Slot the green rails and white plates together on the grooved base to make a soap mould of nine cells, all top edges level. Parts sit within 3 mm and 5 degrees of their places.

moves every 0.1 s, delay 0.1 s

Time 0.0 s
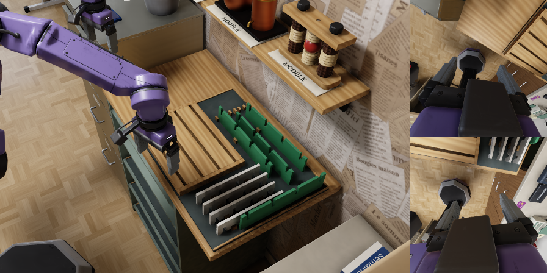C548 R471699409500600500576500435094e395610420 L420694520500600500576500435094e339638499

hold
R499501500
R497503500500499502500
R493508501499499505500
R488513501499498509500e510500494
R482520501498496513500e515500491
R476525502498495516500e520500487
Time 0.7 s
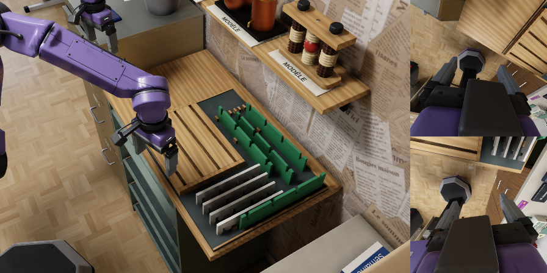C548 R468702409493600499577505437094e397610418 L420694520500600500576500435094e339638499

R470528502497493520500e524501485
R465530502496491523500e529503483
R460530502496489526500e533505479
R456529502496487528500e537508476
R454527501496484529500e540510472
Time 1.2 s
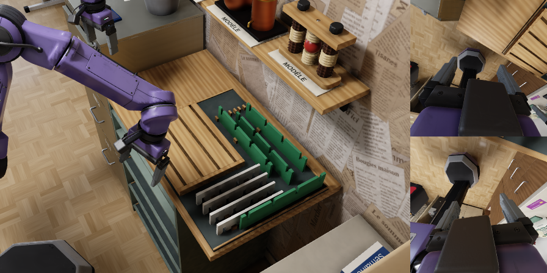C548 R454714410463593492579527446094e408612411 L420694520500600500576500435094e339638499

R454523500495481529500e542514469
R457518500496479528500e544518466
R462514500496476527500e544522463
R469510499498474524500e544527459
R478508499499472520500e543531456
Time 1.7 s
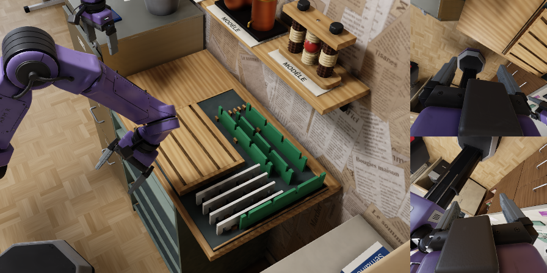C548 R438721411437572473577555466094e424618398 L420694520500600500576500435094e339638499

R488506500502471514500e541536453
R499505504504472508500e538541451
R509505509508476502500e534546449
R515506518511483497500e530552449
R517507528515496494500e525557449
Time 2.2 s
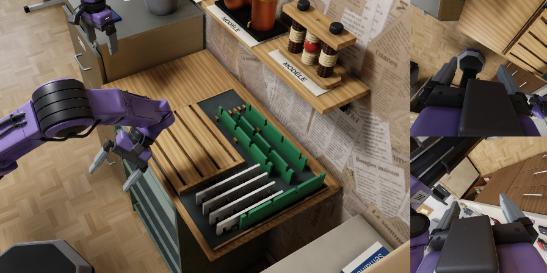C548 R437723413442567455576565497094e438634379 L420694520500600500576500435094e339638499

R515505539518512493500e520562449
R511501548520529496500e514567449
R509496553519542502500e507569450
R511492547517548506500e500567454
R517493534513545507500e494559458
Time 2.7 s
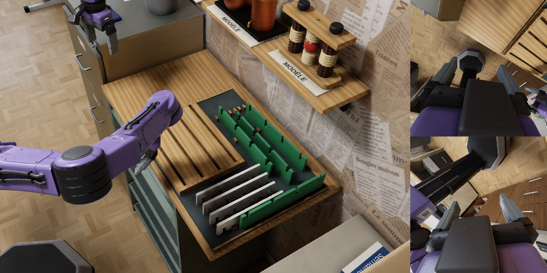C548 R442724430437577492577562487094e444659360 L420694520500600500576500435094e339638499

R521498516508537503500e490547464
R525505499503528498500e488535469
R526509486499520492500
R528511477497515489500
R531510471494513486500e485516475
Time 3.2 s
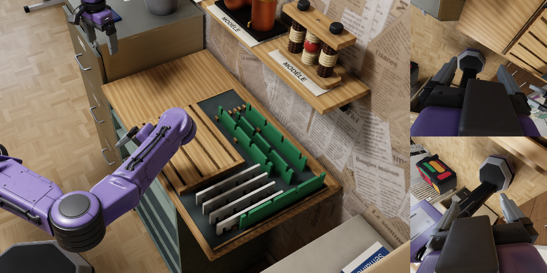C548 R451725430442579521569561461094e439673348 L420694520500600500576500435094e339638499

R534508467493513485500e484513476
R536505463491513483500e484498478 Le500497501
R536502460490513483500e484492479 Le500500501
R536498458489512482500e484487480
R539493455488512481500e484484481 Le500500501
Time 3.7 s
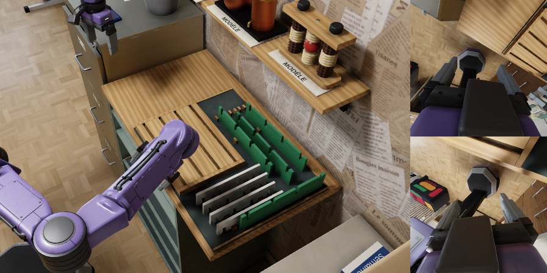C548 R463727417461590521571543445094e433675340 L420694520500600500576500435094e339638500

R538488455488512480500e484483483 Le500500501
R533486460489510483500e486485487
R529485465489509484500e488486489
R525484470490508486500e490484492
R522484474491507487500e492485494
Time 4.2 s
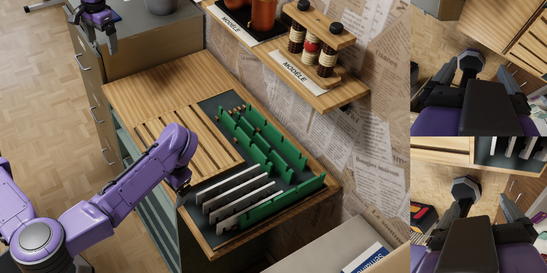C548 R476722401486598510569517430094e427669334 L420694520500600500576500435094e339638500

R518485478492505489500e493487495
R515486481493504490500e494489496
R512489485494503492500e496491498
R509491489496502494500
hold
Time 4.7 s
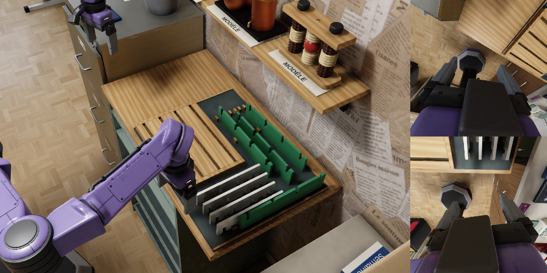C548 R482717394499600501566502425094e425665333 L420694520500600500576500435094e339638500

hold
R501499499
hold
hold
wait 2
B505500498
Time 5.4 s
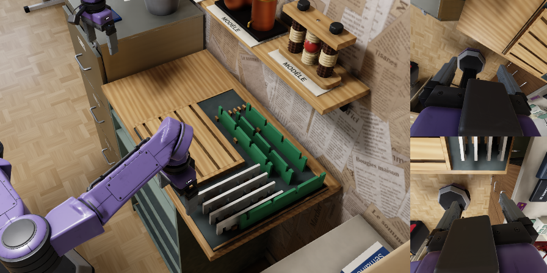C548 R483717393500600500566500425094e425664333 L420694520500600500576500435094e339638500

B516500495
B532500490
B546499486
B556499482
B562499481
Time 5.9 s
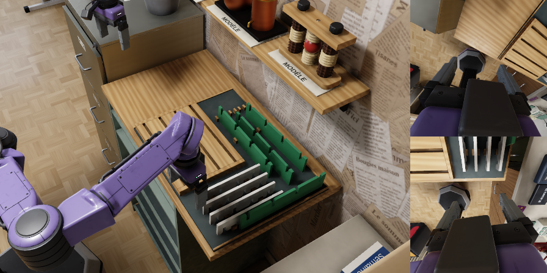C548 R493716400500600500563500422094e432664341 L435694529500600500574500432094e353638511

B564499481
B561499481
B553499483
B543499487
B529500491
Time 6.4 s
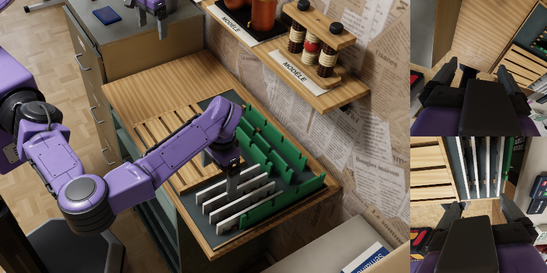C548 R511717411500600500558500419094e447664356 L462695544500600500569500428094e378638530

B514500496
hold
hold
hold
hold
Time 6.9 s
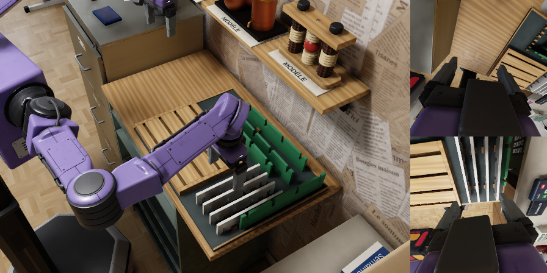C548 R513716411500600500557500418094e449664358 L464694544500600500569500427094e381638533

hold
hold
hold
hold
R500497502500498500460 L491497502
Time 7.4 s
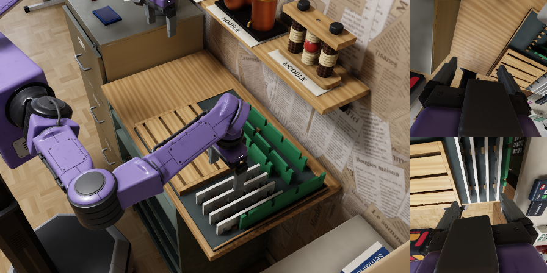C548 R513717412500600500558500418094e449664358 L464694544500600500569500427094e381638533

R502495506499496500460 L482495505
R503494512498491500460 L467490508
R503494518496487500468 L456487510
R504495524495482500500 L452485510
R507497528494478500500 L456487508
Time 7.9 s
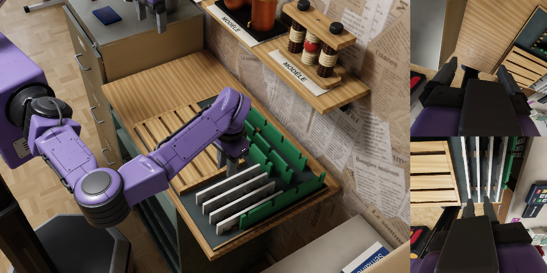C548 R514715416500600497567498426024e453666360 L453691548501600500569500428094e370627537

R509498531494476500500 L466490506
R510499533494475499500 L477493504
R510500533494474498500 L487496503
R509500534494474498500
R509499534494474497500
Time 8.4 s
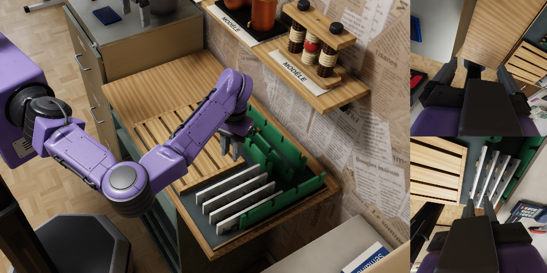C548 R518714428503599489588492452024e464673370 L444688549500600500569500427094e361621539

R510499534494475497500
R510499534494475497500
R510500534494475496500
R510501534495475496500
R510502535495474495500e513505525
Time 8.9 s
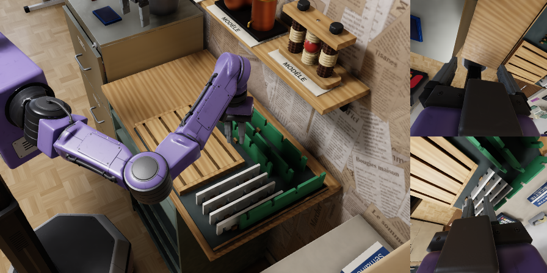C548 R522714441512598484598486485024e471678381 L444688550500600500569500427094e361621539

R510503535496475495500
R510505535496475495500
R510507535496475495500
R511510535497475494500
R511515535497475494500
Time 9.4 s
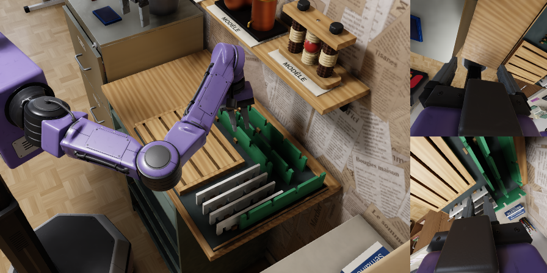C548 R526716455523596484596480519024e476680391 L443688550500600500569500427094e361621539

R510519534498476494500
R508524530498479495500
R507529525499482495500
R505531518500487496500e500516508
R504531512500491497500
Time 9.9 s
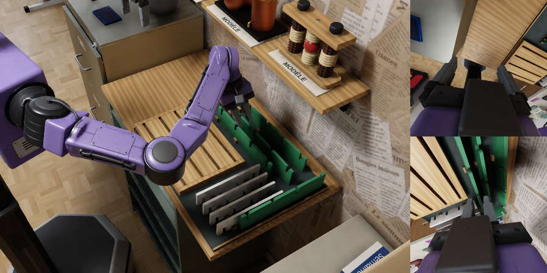C548 R530725466533594489586475545024e477685397 L443688550500600500569500427094e361621539

R502526507
R501520503
R500513501
R499508500
R499504500
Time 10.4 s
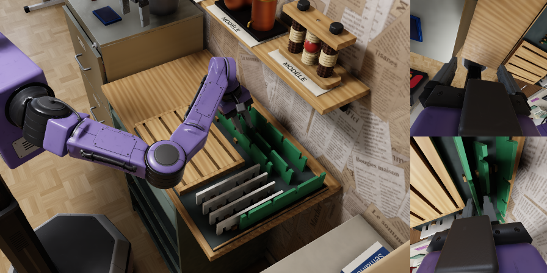C548 R531733468535593490583474549024e477688397 L444688550500600500569500427094e361621539

hold
hold
hold
R500503500499500502500
R500506500497500504500
R500511500496500507500
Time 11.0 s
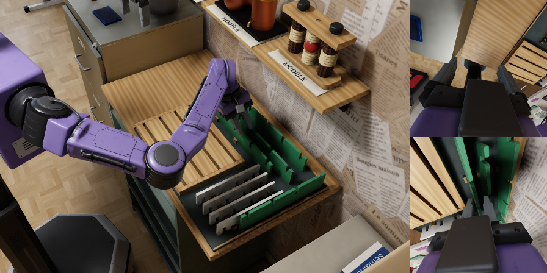C548 R530734468533594490584475549024e477689397 L443688550500600500569500427094e361621539

R500514500494500509500
R501516500494500510500
R500516500494500511500
R500514500494500510500
R499512500495500508500
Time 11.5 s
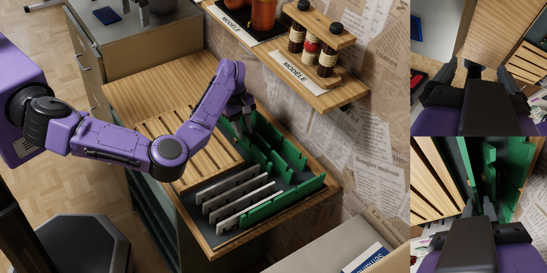C548 R531740468521596483586491550024e478690404 L444688550500600500569500427094e361621539

R500510500496500506500
R499508500497500505500e501505512
R500506500497500504500e500505510
R500504500498500503500
hold
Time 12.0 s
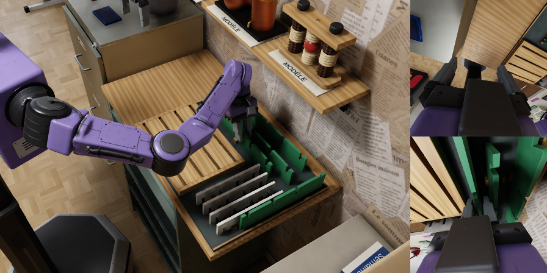C548 R531743468514597478586499551024e478692409 L444688550500600500569500427094e361621539

R500501500
hold
R500500500500500500476
hold
hold
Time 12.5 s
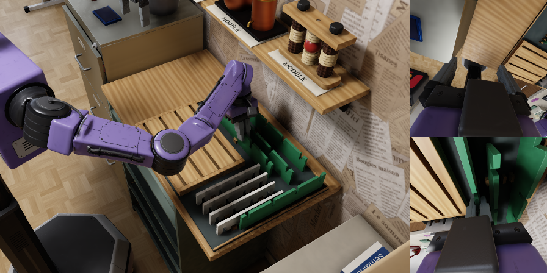C548 R530743468513597478586500551008e478692409 L443688549500600500569500427094e361621539

hold
R501500500
R501493500
R500485500
R498476500501500498500
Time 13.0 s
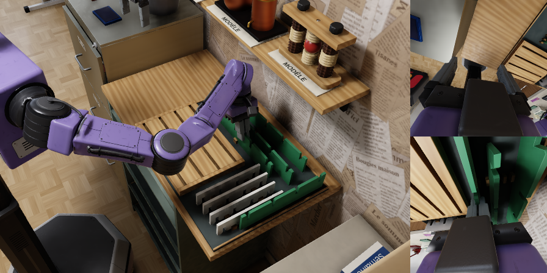C548 R530742468513597477586501551008e479691409 L444688550500600500569500427094e361621539

R495472501503500495500
R491469502505500491500e499492481
R487468502507500489500
R486467502507500488500
R487469501507500489500
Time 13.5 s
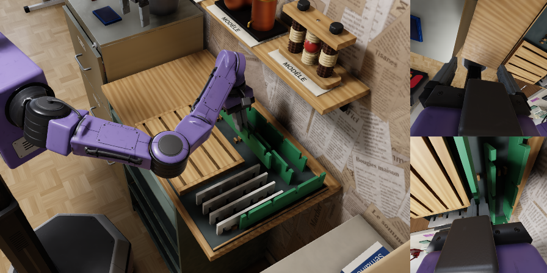C548 R527730468523596484586488550007e478687402 L444688550500600500569500427094e361621539

R488472500
R488477499503500496500
R481482497501500500500
R470487494500500502500
R454492490498500504500e496493483
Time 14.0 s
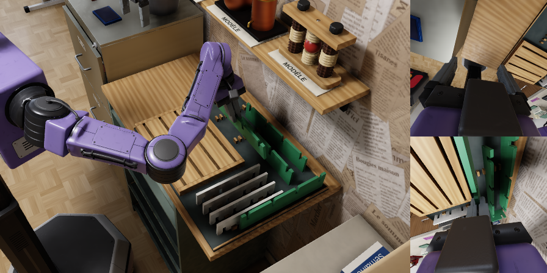C548 R521722468529595488585480550007e477683396 L444688550500600500569500427094e361621539

R440494487498500506500e495492481
R430497484497500508500e494492479
R426499483497500509500
R424501482497500509500
R424502482497500509500
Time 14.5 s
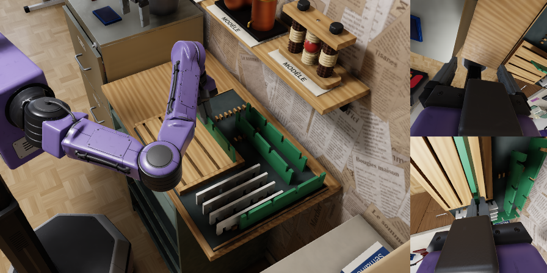C548 R496720463521597485586489550007e475680388 L444688550500600500569500427094e361621539

R428503483497500508500
R434505485497500508500
R446509488498500507500
R457513490498500506500
R472515494
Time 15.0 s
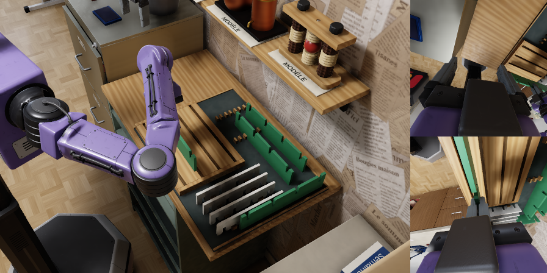C548 R472723458512598483586498550007e473678384 L443688550500600500569500427094e361621539

R484516496
R493514499
R498511500
R499508500
R500506500e499506499
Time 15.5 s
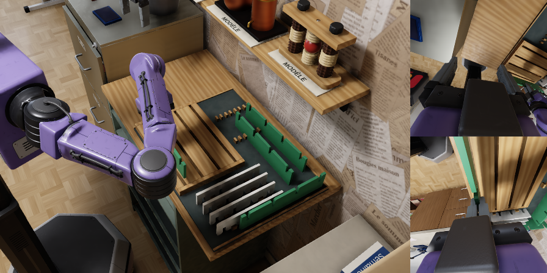C548 R468728457510598482586500550007e473679384 L444688550500600500569500427094e361621539

hold
hold
hold
hold
hold
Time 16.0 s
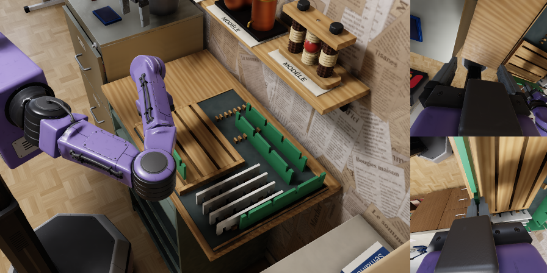C548 R468729457510598482586500550007e472680384 L444688550500600500569500427094e361621539

R499501500
R499504500500500499500
R499508500
R499511500
R499512500
R500512500
R500512500
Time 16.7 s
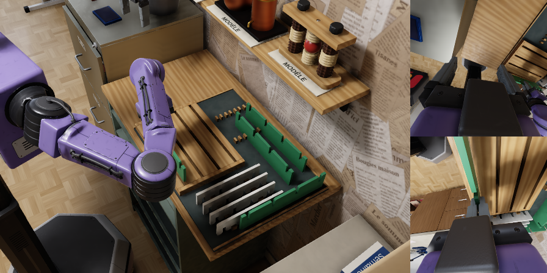C548 R467733457511598482586499550007e472681384 L444688550500600500569500427094e361621539

R500511500
R500509500
R500507499
R501506498
R501505497
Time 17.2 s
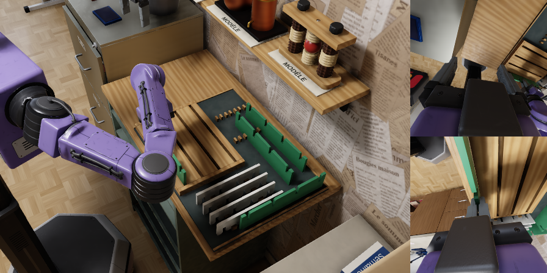C548 R467737457511598482586499550007e472682383 L444688550500600500569500427094e361621539

R501504498499500500500
R500504500499500499500
R500505501498500499500
R500505501498500498500
R499506501497500498500
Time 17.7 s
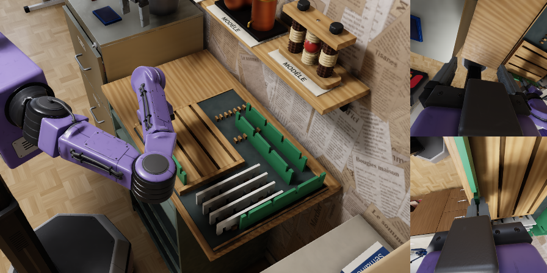C548 R468739456512597481586499550007e472683384 L443688550500600500569500427094e361621539

R499506501
R499505501498500499500
R499504501
hold
hold
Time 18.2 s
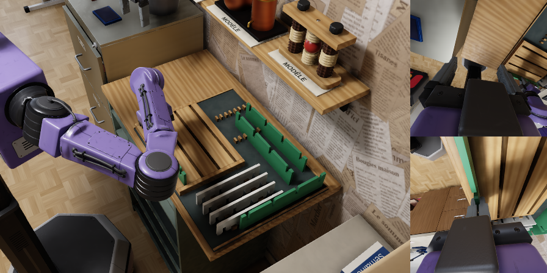C548 R467740457514597478586499550008e473684386 L443688550500600500569500427094e361620539

hold
R500503500499500500516
hold
R500501500
R500497500
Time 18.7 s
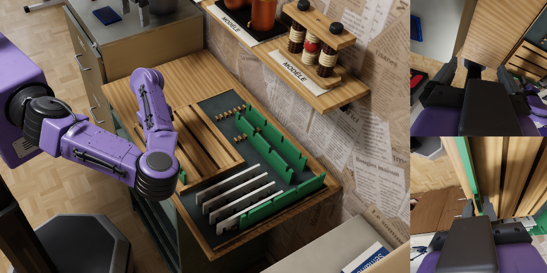C548 R467741457514596477586500550023e473684386 L444688550500600500569500427094e361621539

R500490500
R500482500
R500474500
R502471500501500500500
R508473501503500501500
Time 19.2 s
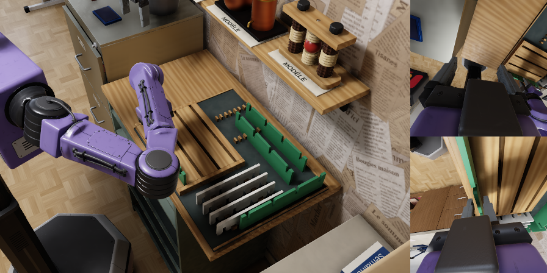C548 R468734457514597478586499550023e474681386 L444688550500600500569500427094e361621539

R518479502505500501500
R532486502508500502500
R545491503512500502500
R558495504515499503500
R566497505518499503500
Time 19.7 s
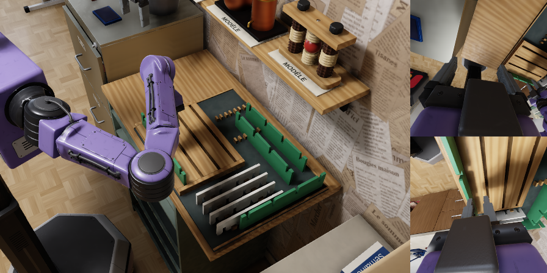C548 R480728458511599489586496550023e471678380 L443688550500600500569500427094e361621539

R571499505519498503500
R574499506520498502500
R575499506520497502500
R575499506520497502500e499503500
R575499505520497503500e503508507
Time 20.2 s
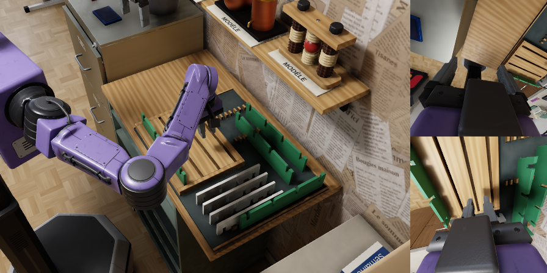C548 R507728459507599514585487550023e468676376 L443688550500600500569500427094e361621539

R573499505519497503500
R570500505519497502500
R564501505517497502500
R556504504515497502500
R547505504513498502500
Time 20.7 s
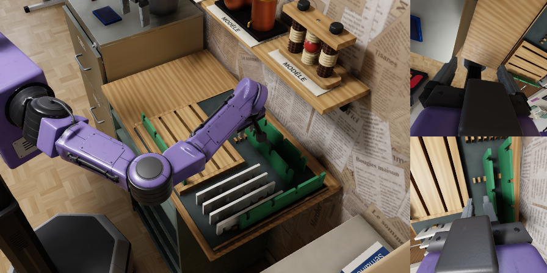C548 R534728461502593537584478550023e472681382 L444688550500600500569500427094e361621539

R537509503510498501500
R527511503508499500500
R517512502
R508511502
R503509500501500500500
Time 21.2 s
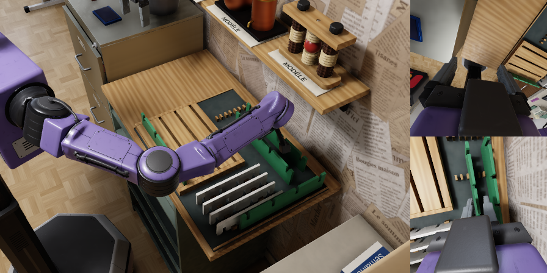C548 R544731461500588547583474549023e475684389 L444688550500600500569500427094e361621539

R501507500
hold
hold
hold
hold
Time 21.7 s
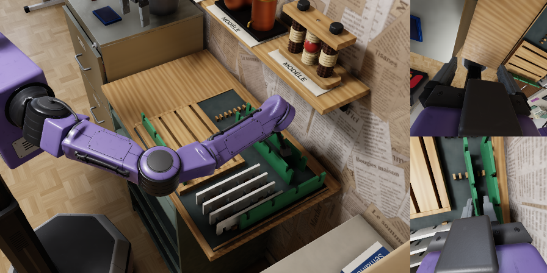C548 R545733461500588547583474549023e475684389 L444688550500600500569500427094e361621539

R499503500498500502500
R499506500497500504500
R499510500495500507500
R500513500494500509500
R500515500494500510500
R500515500494500510500
